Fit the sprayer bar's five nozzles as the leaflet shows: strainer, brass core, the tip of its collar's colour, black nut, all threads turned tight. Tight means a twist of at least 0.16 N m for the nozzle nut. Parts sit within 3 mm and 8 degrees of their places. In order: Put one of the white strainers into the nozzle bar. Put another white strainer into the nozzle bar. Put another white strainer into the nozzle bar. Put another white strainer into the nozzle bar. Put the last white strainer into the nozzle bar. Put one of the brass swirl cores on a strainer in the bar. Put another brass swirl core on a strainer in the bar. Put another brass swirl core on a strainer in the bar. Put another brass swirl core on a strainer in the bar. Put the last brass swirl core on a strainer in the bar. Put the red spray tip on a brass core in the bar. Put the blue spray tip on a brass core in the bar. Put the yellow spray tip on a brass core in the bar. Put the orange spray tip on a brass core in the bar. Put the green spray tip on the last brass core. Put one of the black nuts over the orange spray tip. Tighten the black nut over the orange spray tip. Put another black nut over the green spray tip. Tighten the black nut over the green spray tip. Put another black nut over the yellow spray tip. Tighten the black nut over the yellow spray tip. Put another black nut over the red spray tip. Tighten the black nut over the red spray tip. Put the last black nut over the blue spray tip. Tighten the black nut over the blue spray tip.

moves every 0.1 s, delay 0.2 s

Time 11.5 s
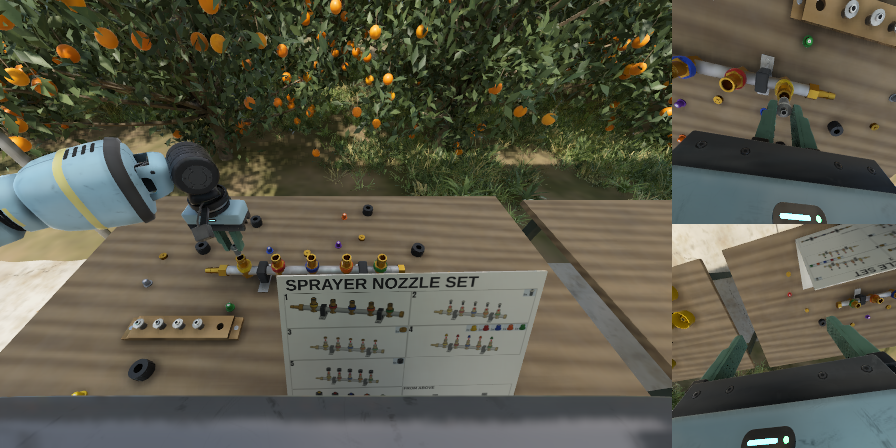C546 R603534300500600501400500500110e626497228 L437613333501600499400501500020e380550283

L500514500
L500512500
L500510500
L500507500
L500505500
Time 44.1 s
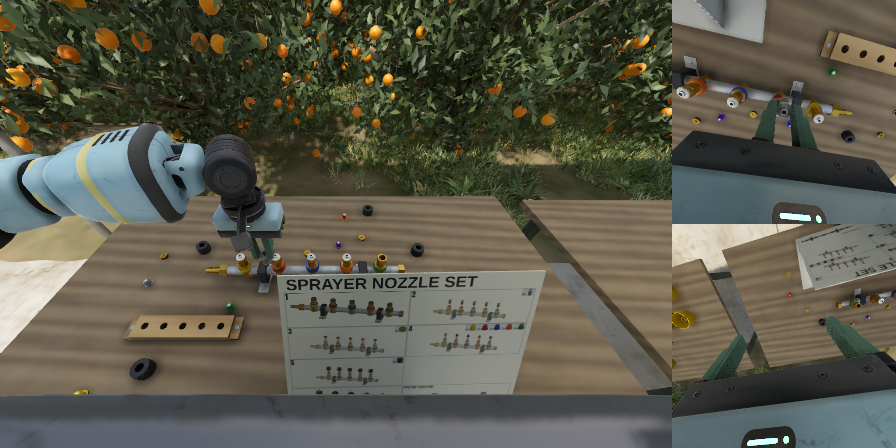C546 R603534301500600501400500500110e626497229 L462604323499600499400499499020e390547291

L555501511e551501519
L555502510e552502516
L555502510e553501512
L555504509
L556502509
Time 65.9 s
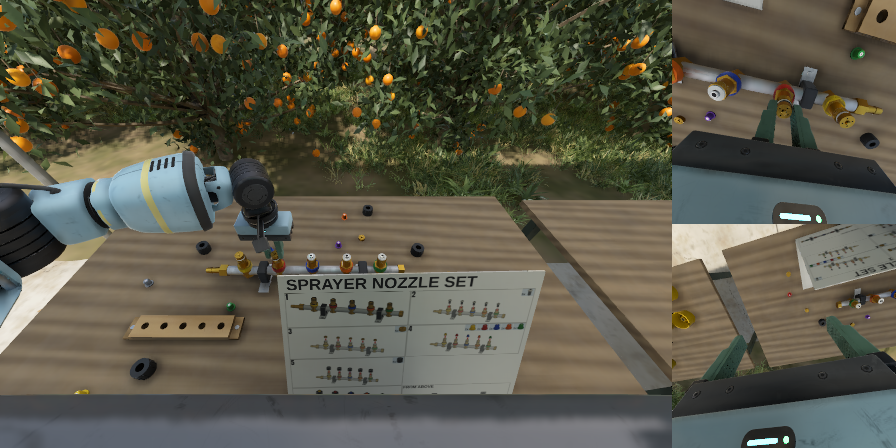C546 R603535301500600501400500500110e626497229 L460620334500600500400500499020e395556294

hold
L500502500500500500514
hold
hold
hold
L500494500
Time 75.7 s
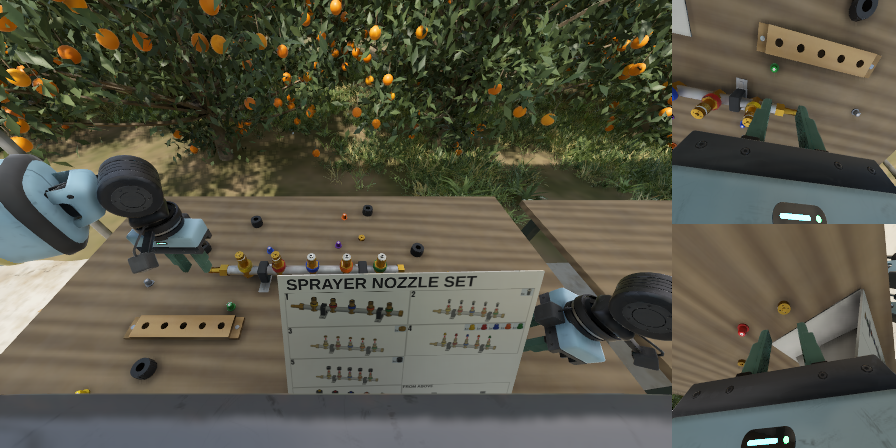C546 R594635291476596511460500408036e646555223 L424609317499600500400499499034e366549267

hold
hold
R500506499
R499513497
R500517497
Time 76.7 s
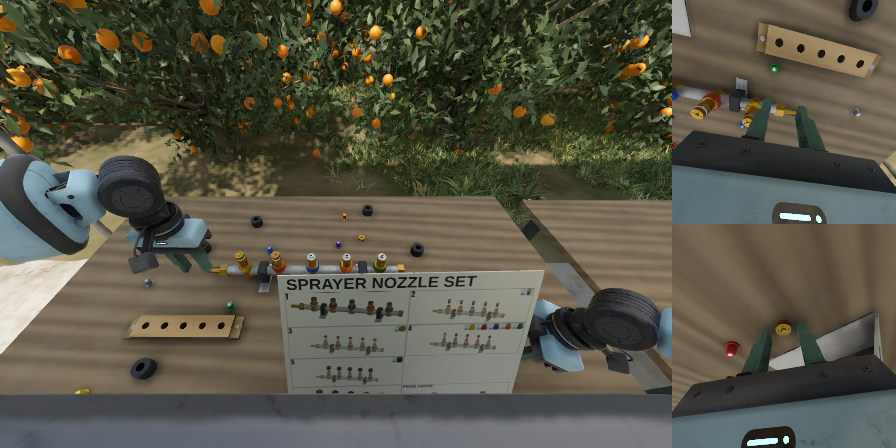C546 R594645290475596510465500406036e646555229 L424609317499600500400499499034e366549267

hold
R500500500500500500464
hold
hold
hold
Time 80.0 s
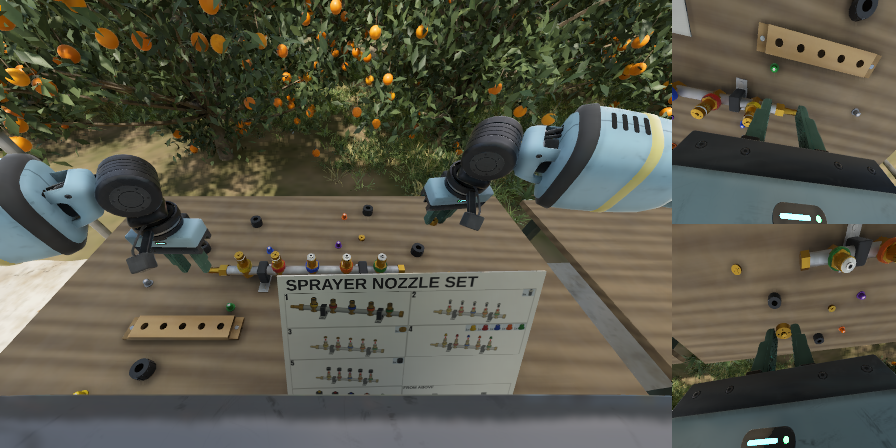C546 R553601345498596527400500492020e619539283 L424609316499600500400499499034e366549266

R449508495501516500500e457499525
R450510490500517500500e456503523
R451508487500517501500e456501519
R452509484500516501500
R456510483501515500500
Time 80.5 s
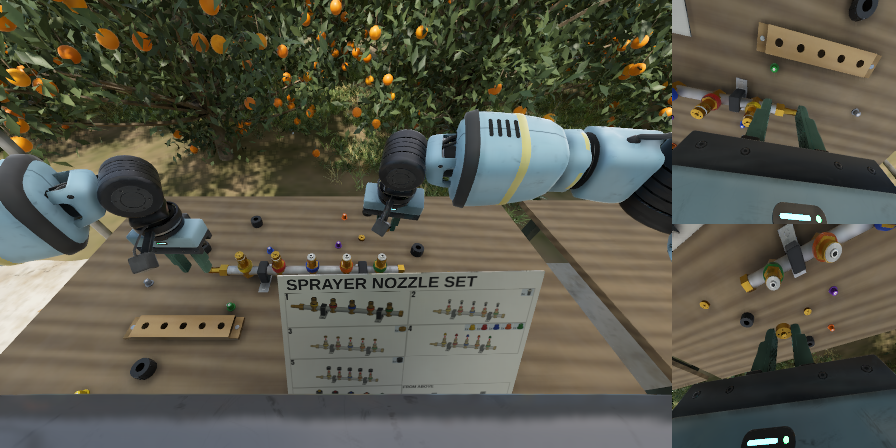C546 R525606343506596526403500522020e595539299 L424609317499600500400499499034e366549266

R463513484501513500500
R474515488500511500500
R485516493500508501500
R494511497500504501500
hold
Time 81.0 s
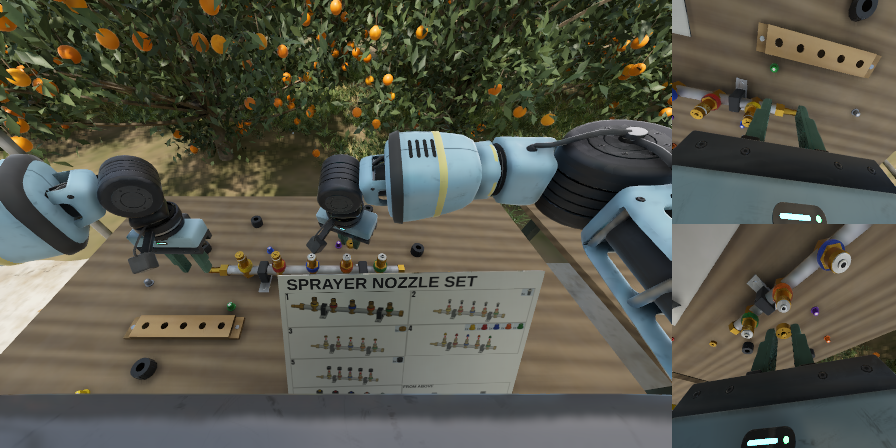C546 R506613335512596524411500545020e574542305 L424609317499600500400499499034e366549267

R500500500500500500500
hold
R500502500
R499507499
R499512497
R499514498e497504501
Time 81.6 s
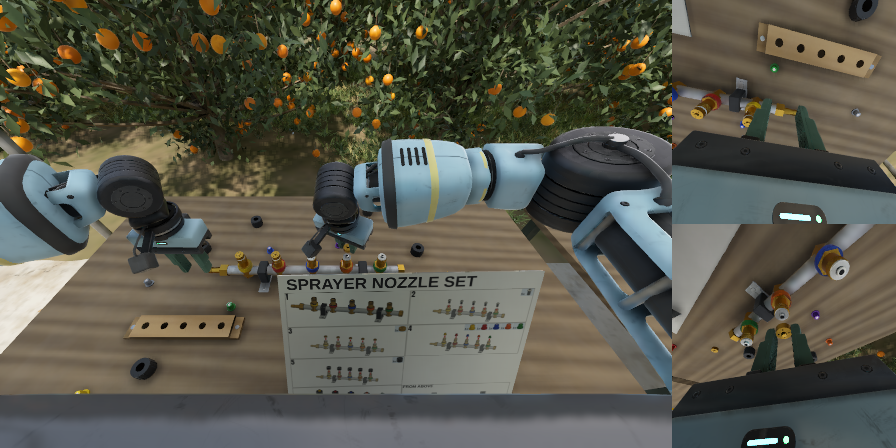C546 R505615335512596524412499547020e572544305 L424609317500600500400500499034e366549267

R500512500
R500509500
R500506500
R500504500
hold
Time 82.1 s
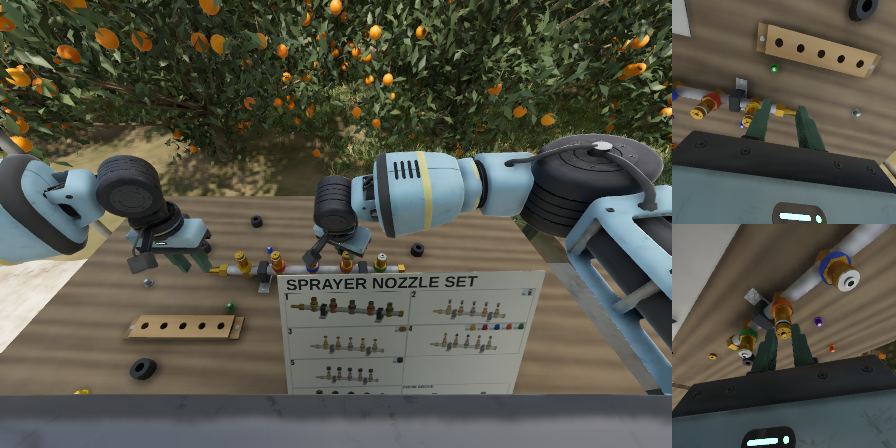C546 R505621334512596524412499547020e571547306 L424609316500600500400500499034e366549266

hold
R500502500500500500514
hold
hold
hold
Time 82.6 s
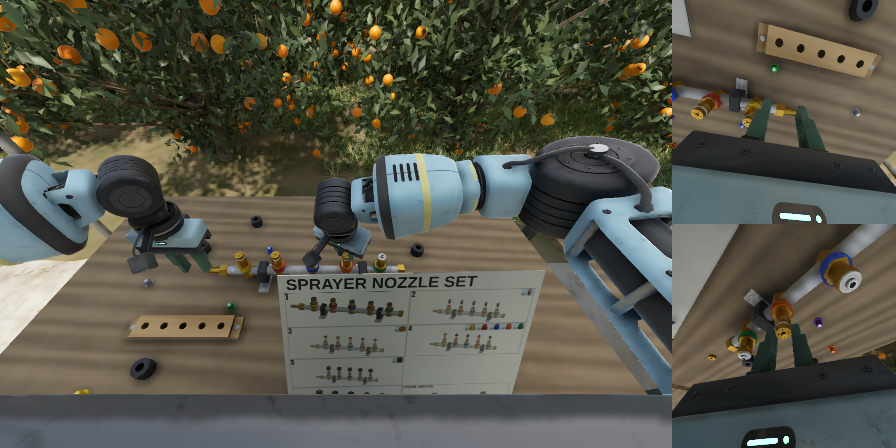C546 R505622334512596524412499547027e571547306 L424609317499600500400499499034e366549266

R500494499
R500485499
R504477503498498501500
R511474509494493503500
R521478516491488503500
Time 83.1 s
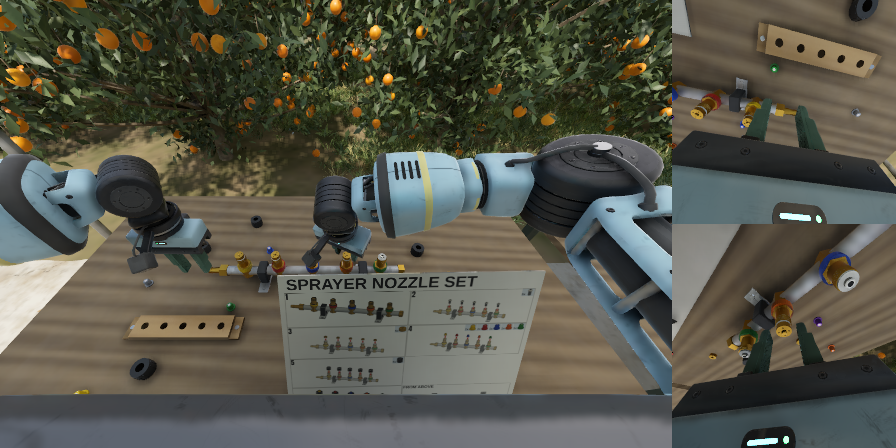C546 R505619334512596524412499547034e572546306 L424609317499600500400500499034e366549266

R531484524490485504500
R537488529490483504500e528499493
R540491530490483503500e521500494
R538492529491483502500e514502496
R535496526492485501500e507504498
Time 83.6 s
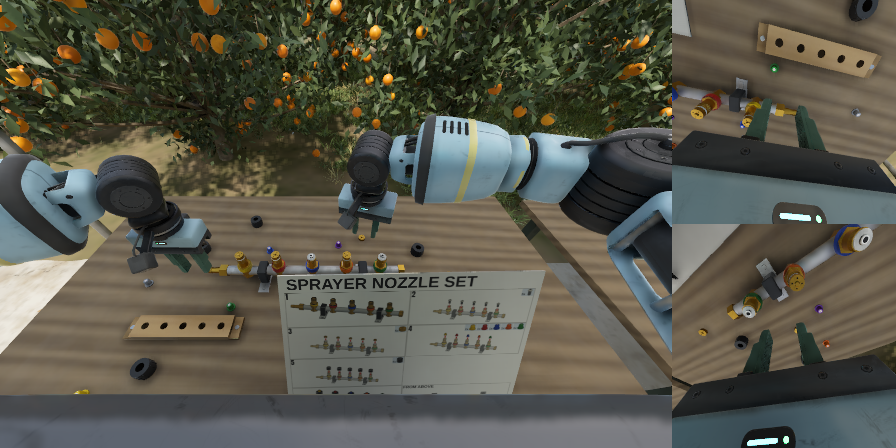C546 R515609342504599513405499530034e585543303 L424609317500600500400500499034e366549266

R528502521495487500500
R519508516498489500500
R511512509500493500500
hold
hold
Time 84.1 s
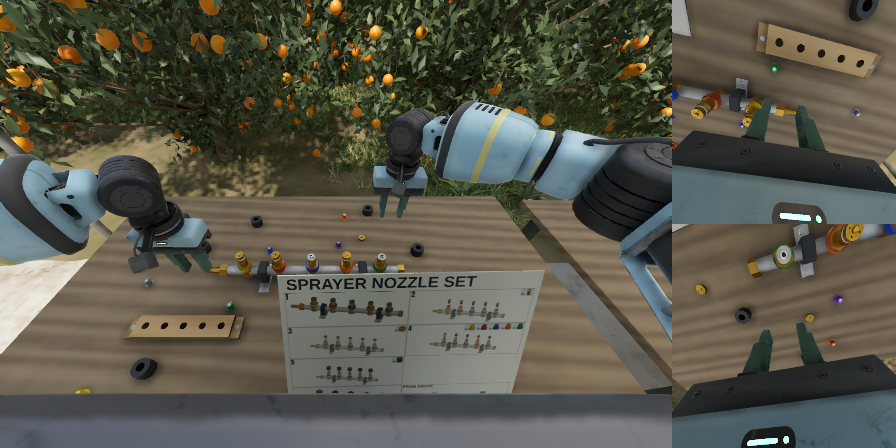C546 R534609357500600500400500502034e588546302 L424609317499600500400499499034e366549267

R500500500
hold
B500500505
B502500520
B504500537
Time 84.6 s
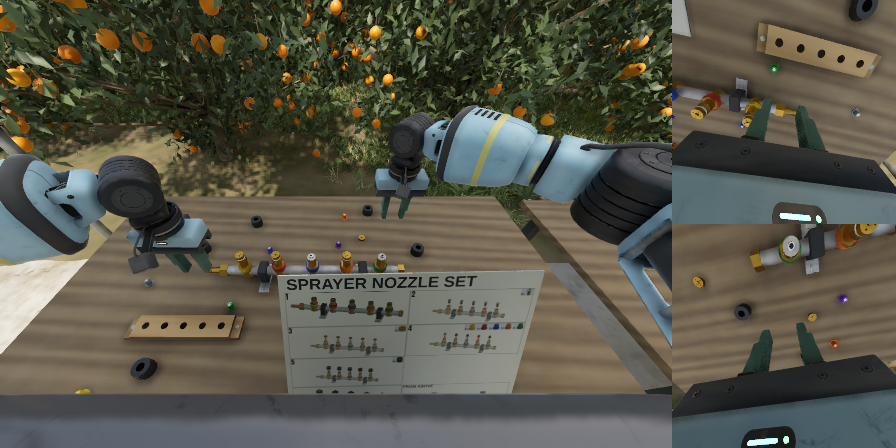C546 R535610358500600501400500499034e589547302 L424609317499600500400499499034e366549267

B504500547
B504500545
B503500532
hold
hold
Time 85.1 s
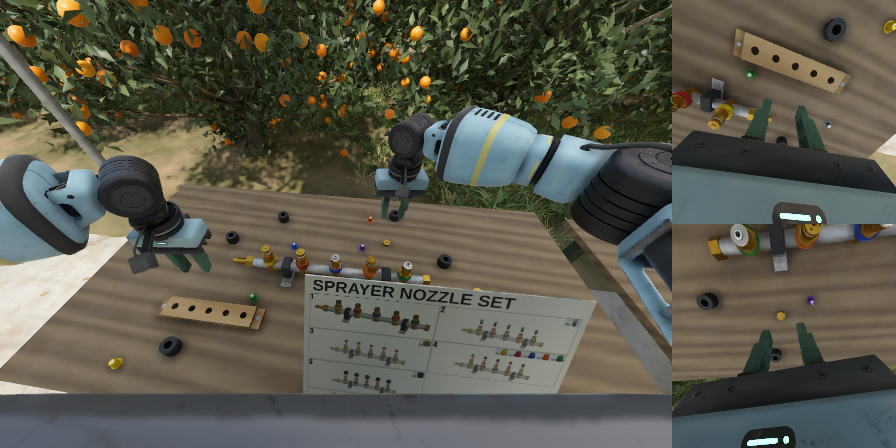C546 R535610358500600501400500499034e590547300 L424609317500600500400500499034e367549268

hold
hold
hold
hold
Re499494500
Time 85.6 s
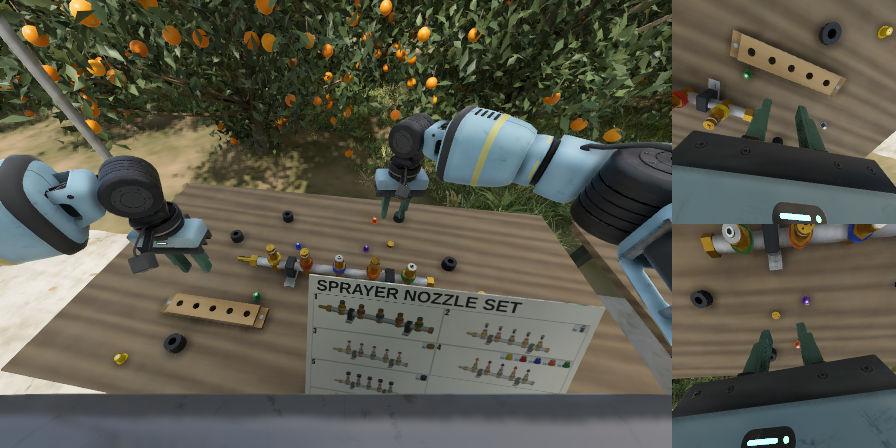C546 R535610358500600501400500499034e589547302 L424609317500600500400500499034e366549267

Re497485500
Re495480500
Re494479500
Re493479499
Re492480499
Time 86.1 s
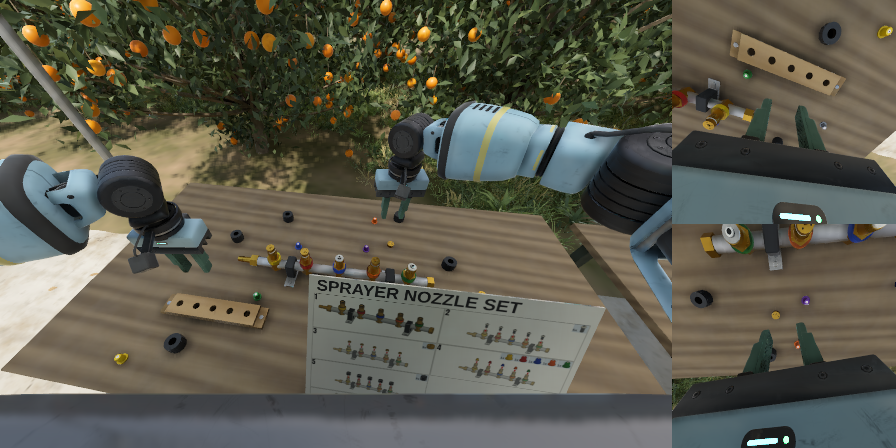C546 R535611358500600501400500499034e588542302 L424609317499600500400499499034e366549267

Re490480499
Re490482499
Re492486499
hold
hold
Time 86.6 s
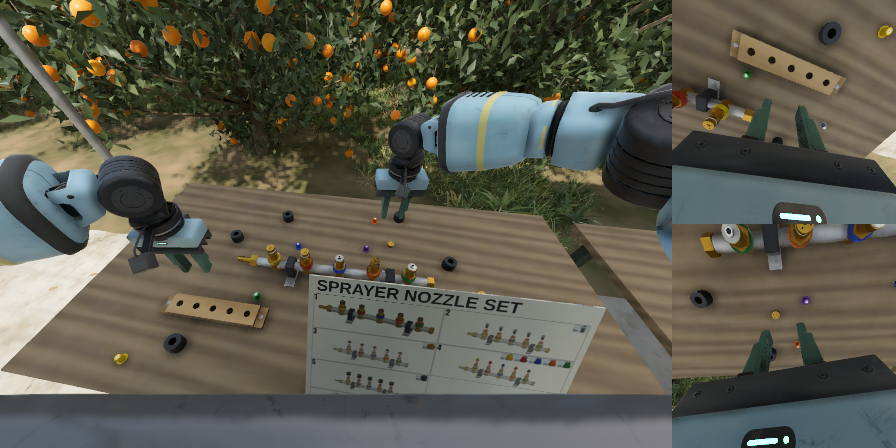C546 R535610358500600501400500499034e583531301 L424609317499600500400499499034e366549266

hold
R502511503500500500503
R505523505e503521504
R509536507
R512541509
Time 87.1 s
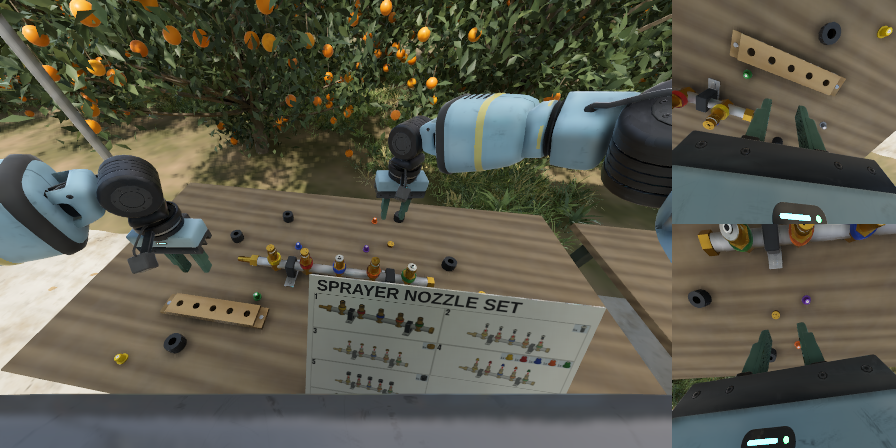C546 R536613359500600501400500499037e582530302 L424609317500600500400500499034e366549267

R511543509
R510540508
R508533507
R506524506e494515502
R503513503
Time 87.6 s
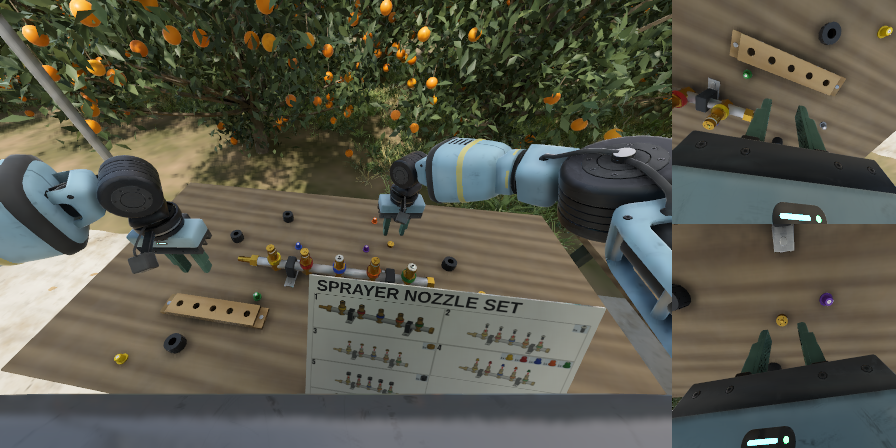C546 R542635363500600500400500499037e582547304 L424609317499600500400499499034e366549266

hold
hold
hold
R500507500
R499514500
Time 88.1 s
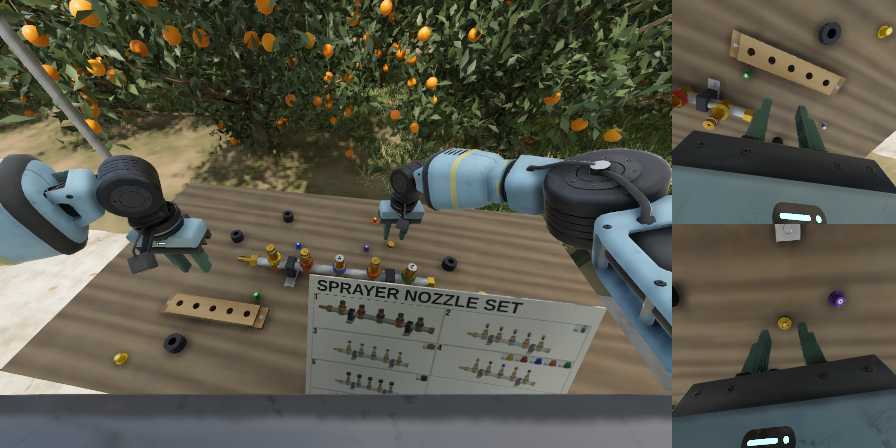C546 R543639364500600501400500499037e580551304 L424609317500600500400500499034e366549266

R499518500
R499516500
R500513500
R500509500
R500504501
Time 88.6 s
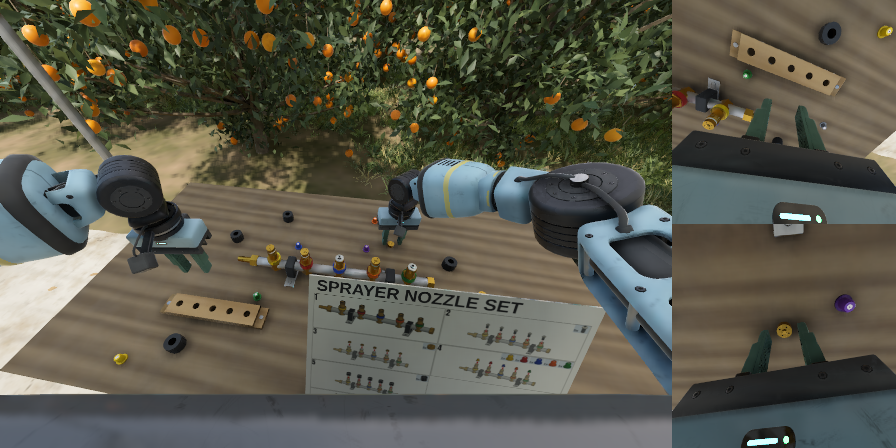C546 R542646363500600501400500499037e579555305 L424609317499600500400499499034e366549266

hold
hold
R500500499500500500463
hold
hold
hold
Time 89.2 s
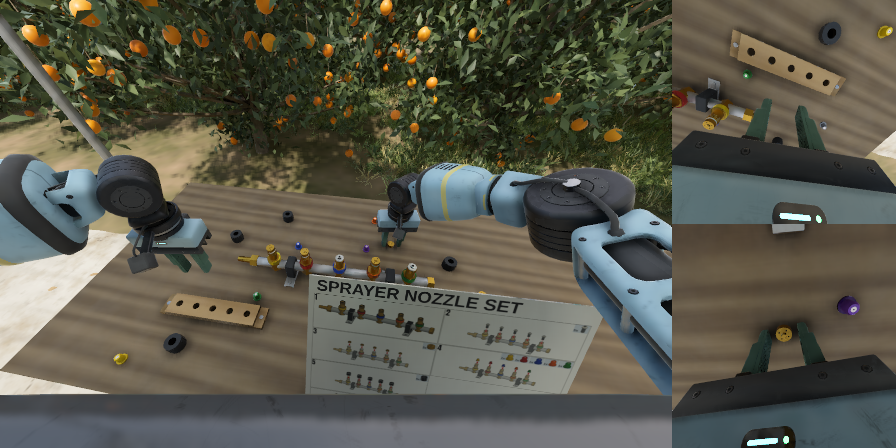C546 R542648364500600501400500499037e578557305 L424609317499600500400499499034e366549266

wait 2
R500494500
R499486500
R495476497e504480500
R488469491e504474499
R479466484e503471499
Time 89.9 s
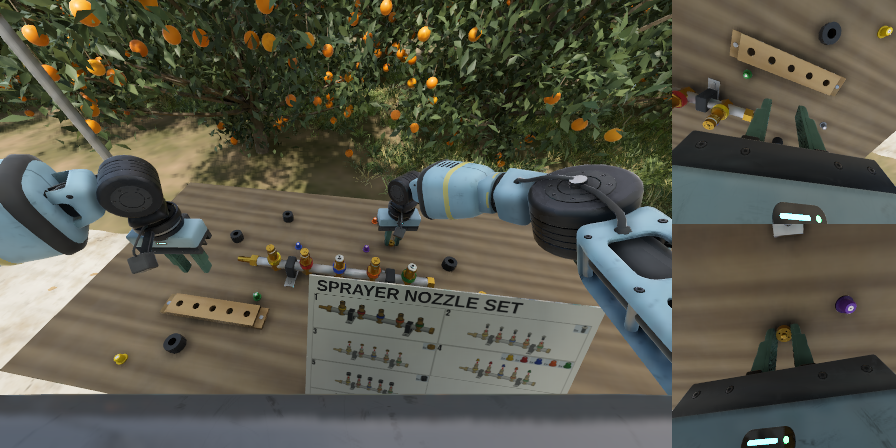C546 R542645363500600501400500499020e579555304 L424609317499600500400499499034e366549266

R472467479e499472499
R468470476e495474499
R467468477e493474498
R466471475e491477498
R465472474e489478498
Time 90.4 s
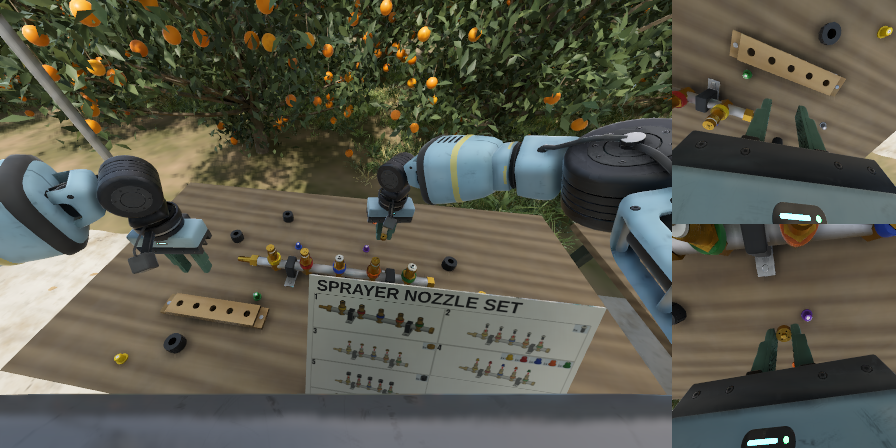C546 R531628355500600501400500499020e579540304 L424609317499600500400499499034e366549266

R464475473e485480498
R463479473e482482498
R464485475
R467494476
R476502483
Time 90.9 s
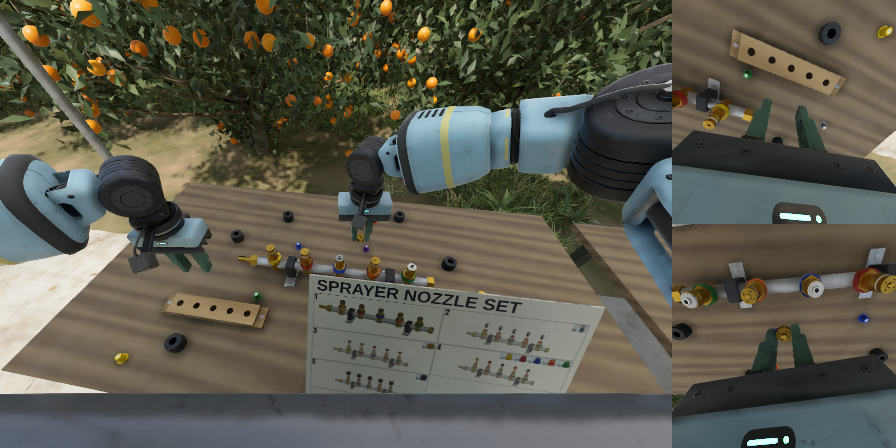C546 R512614341500600501400500499020e572529303 L424609317500600500400500499034e366549267

R485510490
R493509495
R498504498
hold
hold
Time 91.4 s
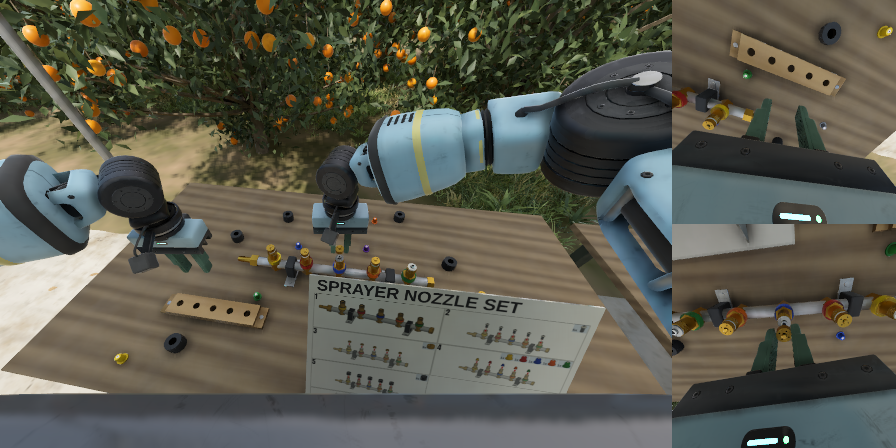C546 R500615333499600500400499499020e565529303 L424609317499600500400499499034e366549267

hold
R500506501
R500513501
R500515500
R500512500e497504501
R500509500e497503501
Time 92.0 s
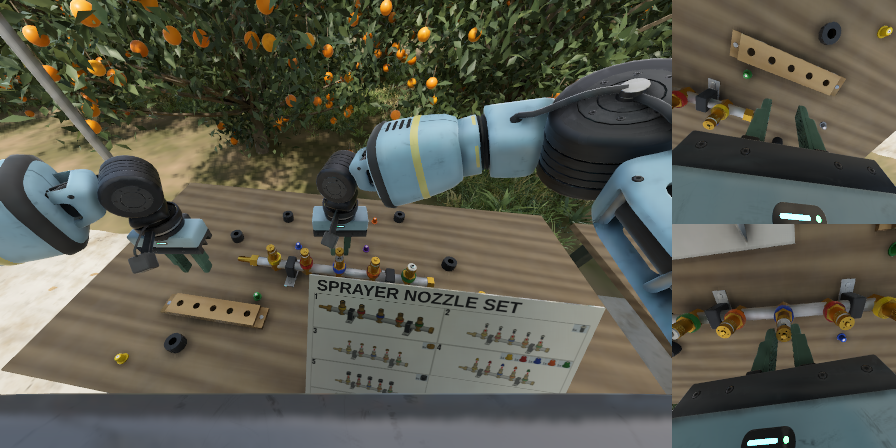C546 R500618333499600500400499499020e565531304 L424609317499600500400499499034e366549267

R500506500e499501500
hold
R500501500
hold
hold
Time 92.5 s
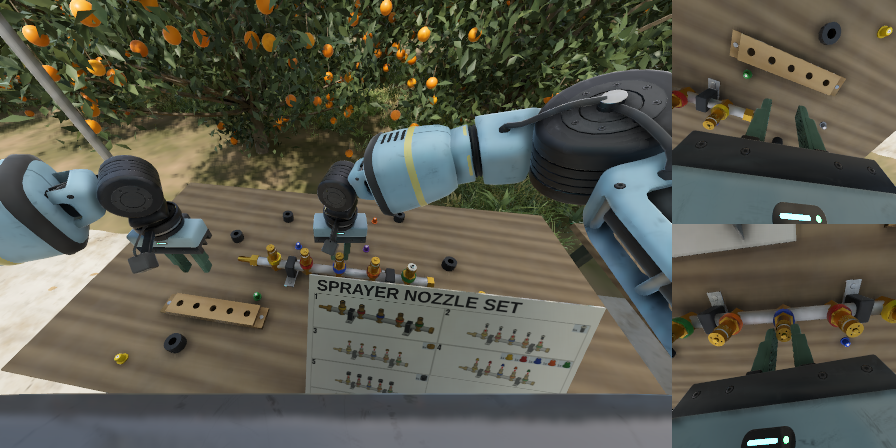C546 R500622333499600500400499499020e564532304 L424609317499600500400499499034e366549267

R500501500500500500516
hold
hold
hold
R500495500
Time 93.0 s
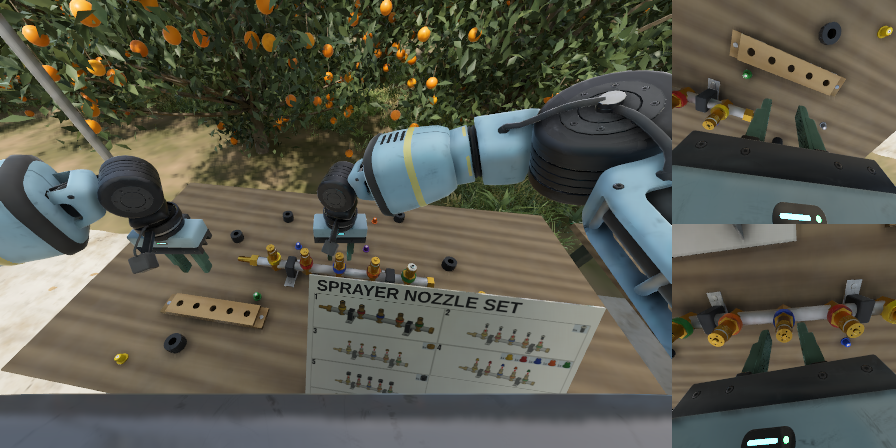C546 R500623333499600500400499499036e564532304 L424609317499600500400499499034e366549267

R500485500
R507478499
R519478497
R533484496
R546494494e540487490
R554502493e544491488
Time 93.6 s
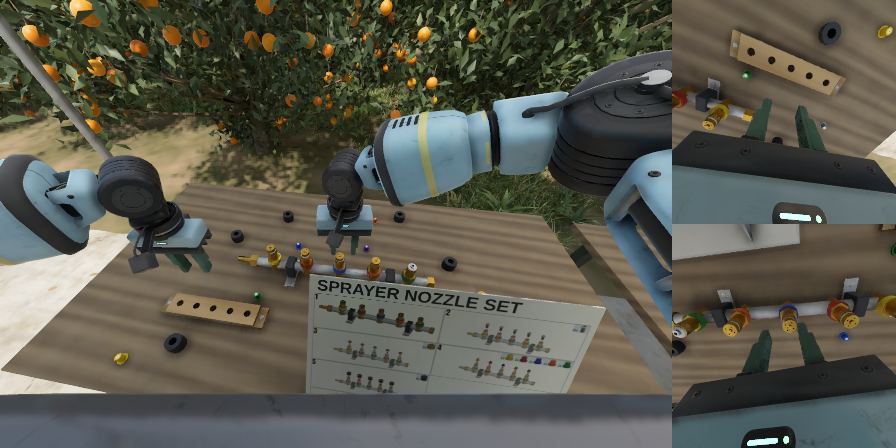C546 R504615332499600501400499499036e569528303 L424609317500600500400500499034e366549267

R555505492e546496486
R555506492e549506485
R555505493e552510481
R555506492e552516478
R555504492e550517474
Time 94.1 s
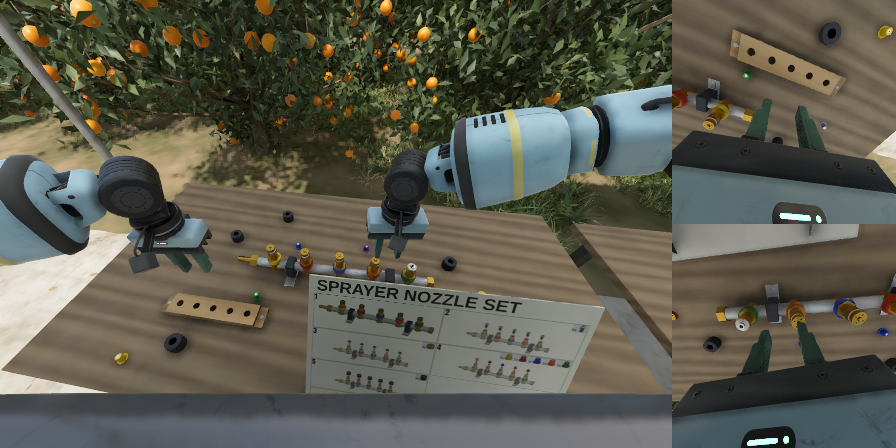C546 R528615329499600501400499499036e593525296 L424609317500600500400500499034e366550267

R555507492e544517473
R554510493e542519470
R554512493e538521469
R553514493e534523468
R552517492e530522467
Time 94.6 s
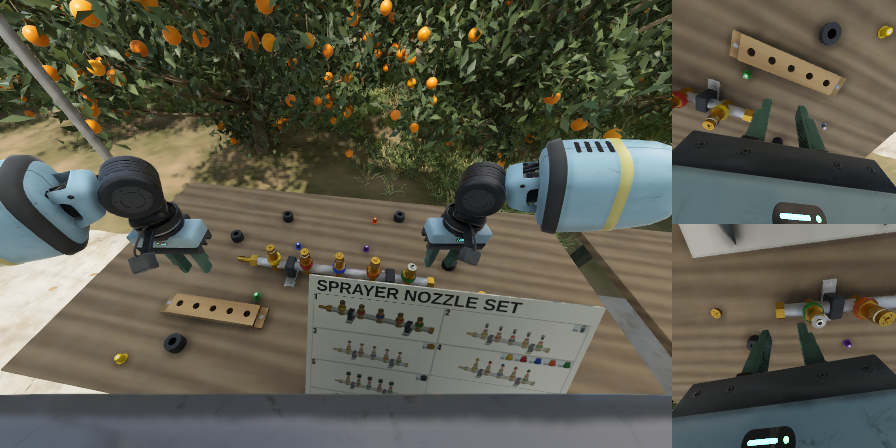C546 R561618325499600501400499499036e619534282 L424609317500600500400500499034e366549267

R552518493
R548522493
R540527494
R527528497e508517488
R515526499
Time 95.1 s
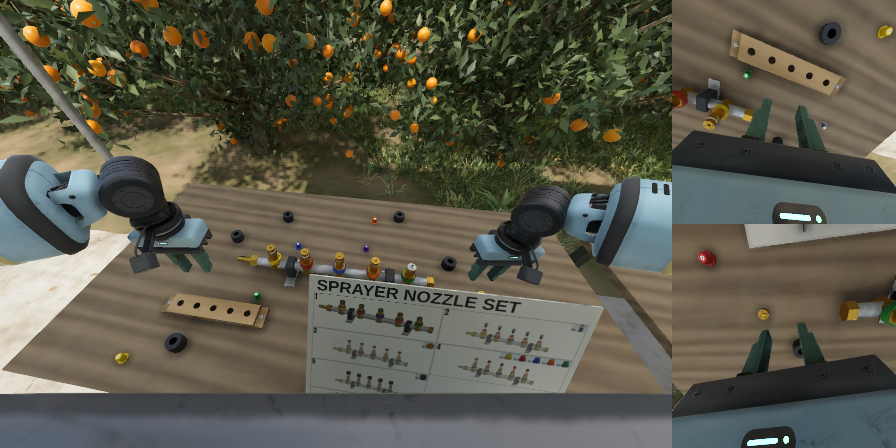C546 R589628322499600501400499499036e634544265 L424609317500600500400500499034e366550267

R506519500
R501508501
hold
hold
hold
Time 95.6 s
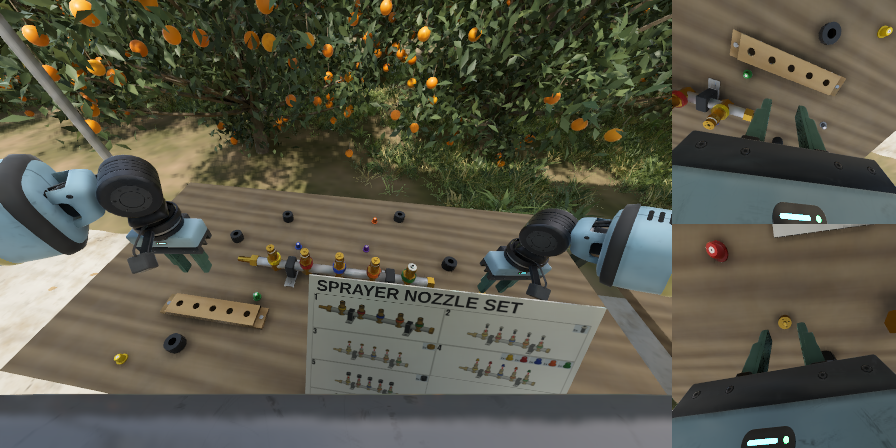C546 R597639320500600501400500499036e636550262 L424609317500600500400500499034e366549266

R499507500
R499514500
R500517500
R500516500
R500513500
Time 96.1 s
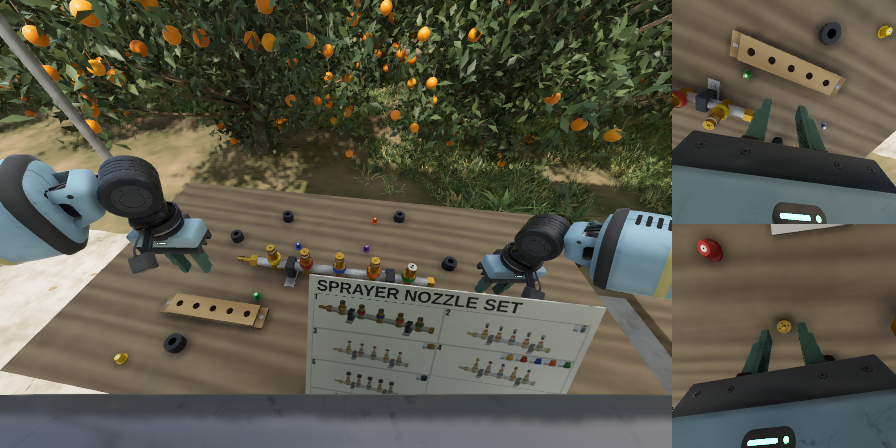C546 R597643320500600501400500499036e635551264 L424609317499600500400499499034e366549266

R500510500
hold
hold
hold
R500500500500500500464
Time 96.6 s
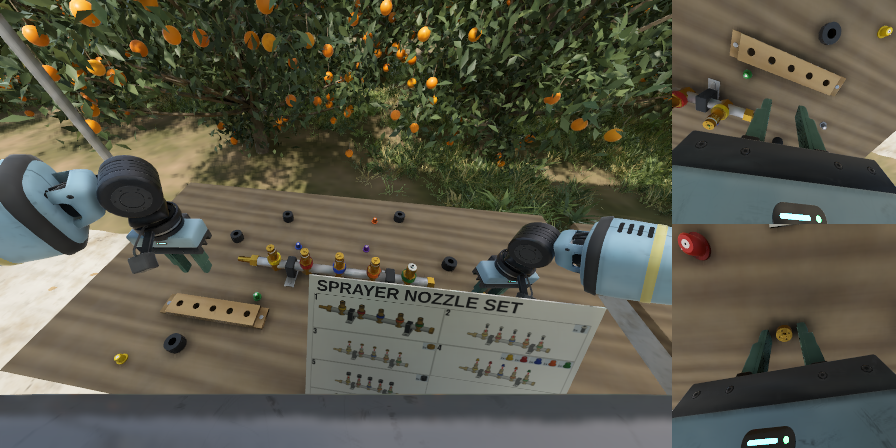C546 R597648320500600501400500499036e634553265 L424609317499600500400499499034e366549266

hold
hold
hold
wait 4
R500493500
R499485500
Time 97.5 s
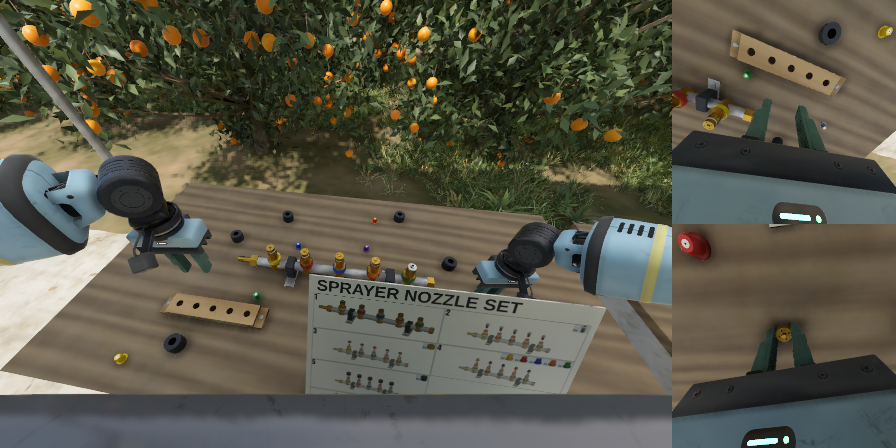C546 R596648320500600501400500499020e634553265 L424609317499600500400499499034e366549266

R497475500
R492466501e502487496
R483461502e499484501
R473460503e495485508
R463467504499500500500e490487516
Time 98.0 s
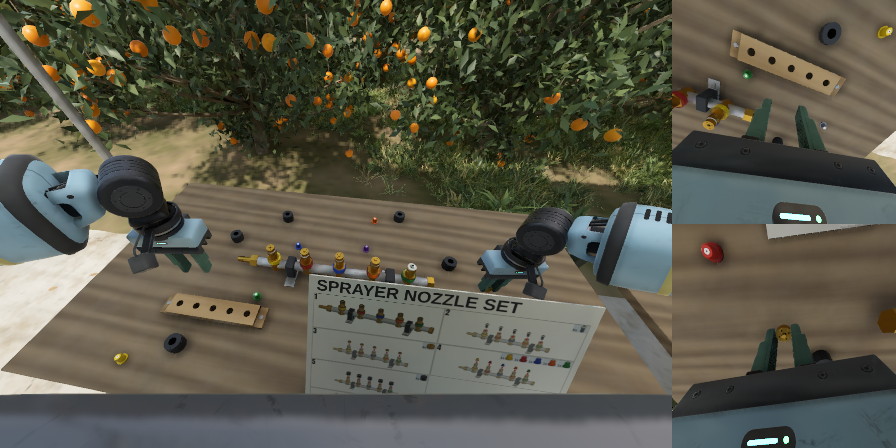C546 R594636321500600501400500499020e636550263 L424609317499600500400499499034e366550267

R456474506e484488524
R453478507e480488528
R452482507e476488530
R451482506
R451481507
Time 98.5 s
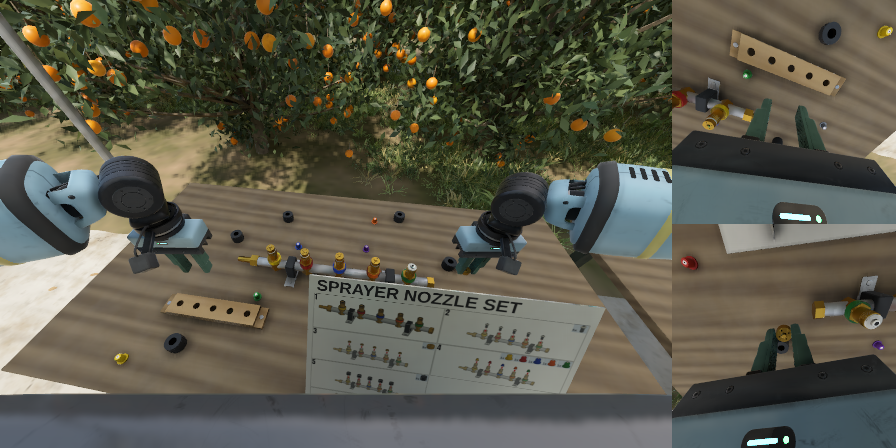C546 R575621323500600500400500499020e629543273 L424609317499600500400499499034e366549267

R455486505
R459490505
R470499504
R481508503e485500512
R491508502
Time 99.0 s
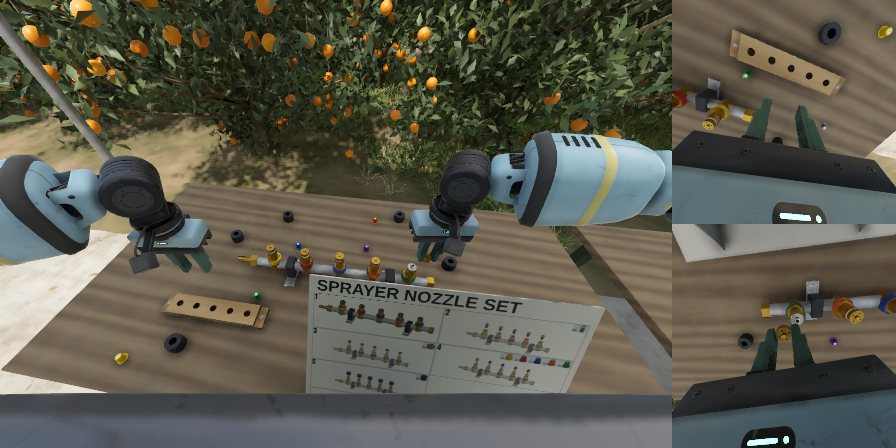C546 R550613326500600500400500499020e614538287 L424609317499600500400499499034e366549267

hold
hold
hold
R500507499
R500513499
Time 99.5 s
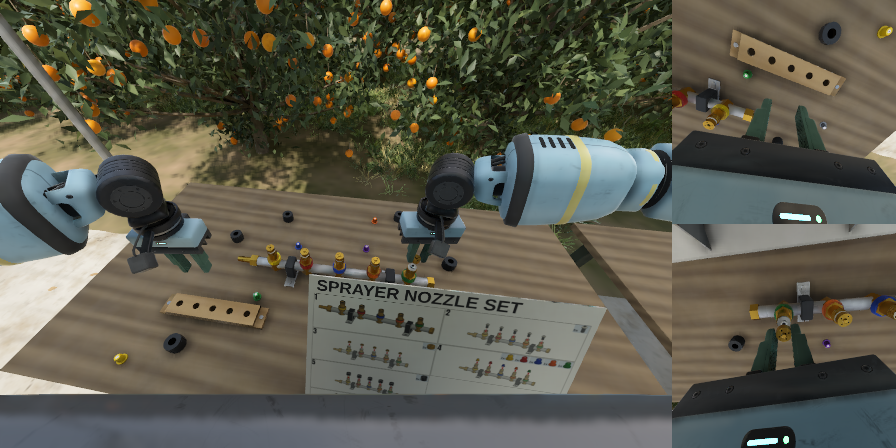C546 R545615327499600500400499499020e610538290 L424609317499600500400499499034e366549266

R500515500
R500512501
R500509500
R500507500
hold
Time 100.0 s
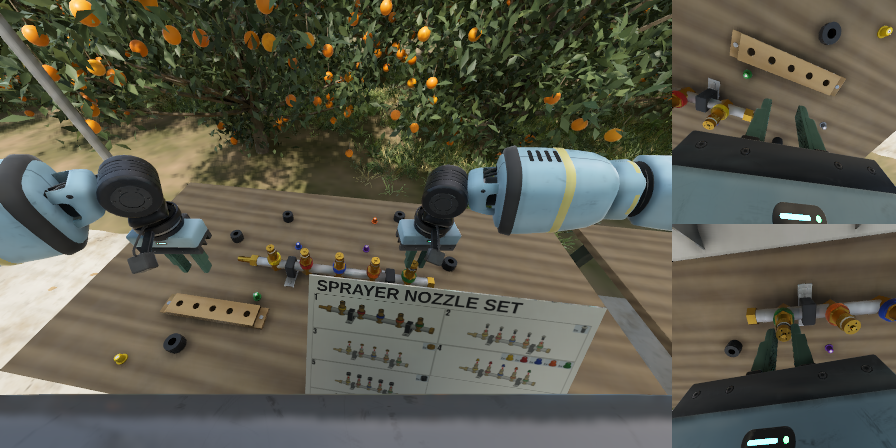C546 R545621326499600500400499499020e610541291 L424609317499600500400499499034e366549266

hold
R500501500500500500513 L494493495
R500499500 L487487489
R500491499 L477489481
R502482500500499500500 L472497475
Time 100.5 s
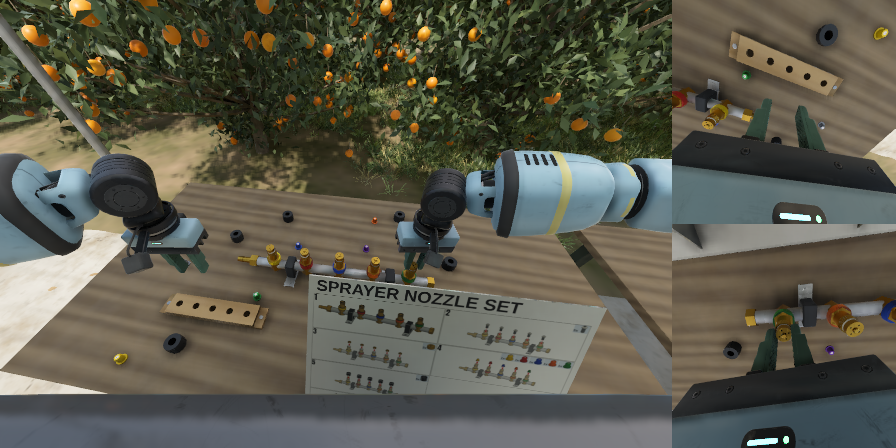C546 R545622326499600500400499499026e609542291 L422607315500600500400500499034e365549265

R510477504500495500500 L476507478
R520479508500491500500 L485513486499500500500
R534487514500488500500e517493485 L494510495
R545497516500486500500 L499503499
R550501513500486500500
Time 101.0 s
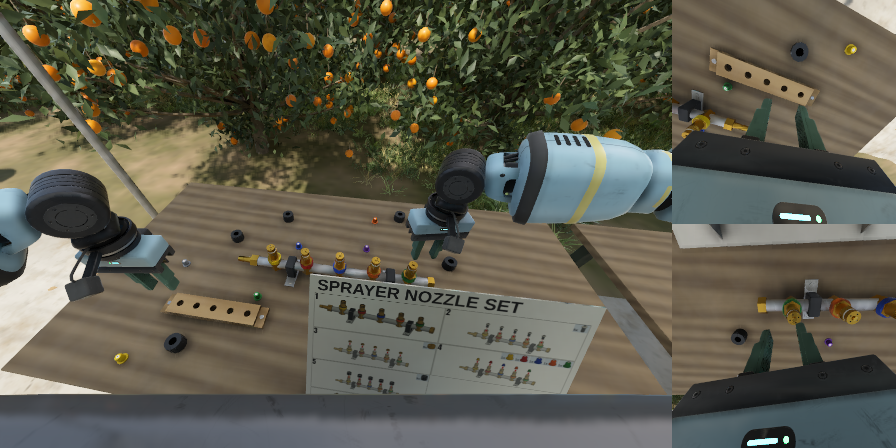C546 R551613329499600501401499490033e613539288 L412609306500600500400500499034e358550251

R551503508500485500500
R550502504500485500500
R550503498500485500500e523504474
R549504489500485500500e524502469
R546503480500485500500
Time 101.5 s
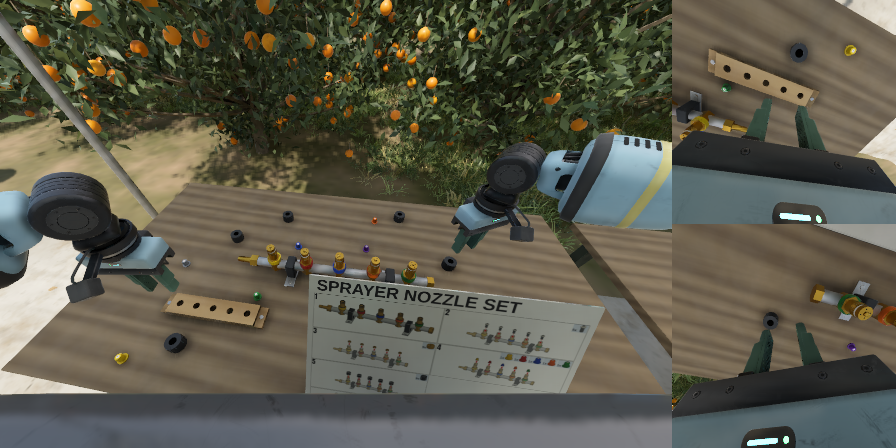C546 R578614334499600500407499464033e625541277 L411609306500600500400500499034e358550251

R542502472500485500500
R537505466500485499500
R531504461501486499500
R526503457500486500500
R521503454500485500500
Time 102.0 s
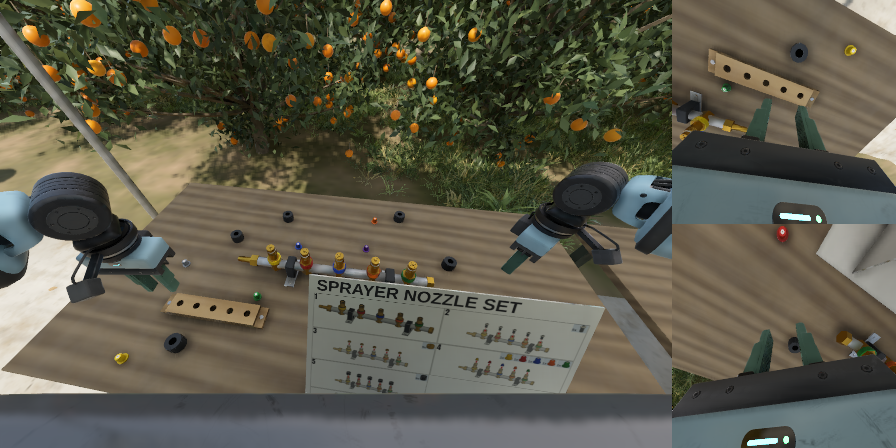C546 R599616323499600501419500442033e638545258 L411609306500600499400500499034e358550251

R517505454500485500500
R512516460500485499500
R508528470499486499500
R505537482499487500500
R503539491500488500500
